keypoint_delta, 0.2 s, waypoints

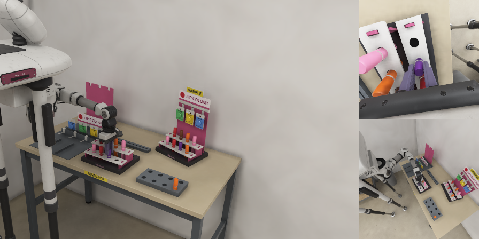R -306 865 1552, 0 100 -1, -45 0 -90, 20. Base. Camera 948, 3 39 92, 100 -8 0

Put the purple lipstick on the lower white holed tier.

R500500500505500511495500489 B500500500
